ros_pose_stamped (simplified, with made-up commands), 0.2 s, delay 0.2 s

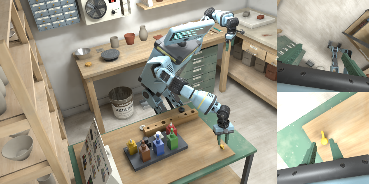R 654 -458 57, 13 -15 -98, -73 -68 1, 36. L 368 364 278, 0 0 -100, 0 -100 0, 110. Base. Camera 966 -1540 1238, -54 62 -58, 80 60 -10
right_pose: {position: {x: 0.6541, y: -0.4582, z: 0.0568}, orientation: {x: 0.912, y: -0.398, z: 0.093, w: 0.044}}
right_gripper: {position: 0.0360}
left_pose: {position: {x: 0.3678, y: 0.3637, z: 0.2777}, orientation: {x: 1.000, y: 0.000, z: 0.000, w: 0.000}}
left_gripper: {position: 0.1100}
base: {forward: 0.0000, left: 0.0000, turn_left: 0.000}

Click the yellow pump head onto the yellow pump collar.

right_pose: {position: {x: 0.6539, y: -0.4625, z: 0.0458}, orientation: {x: 0.907, y: -0.408, z: 0.094, w: 0.046}}
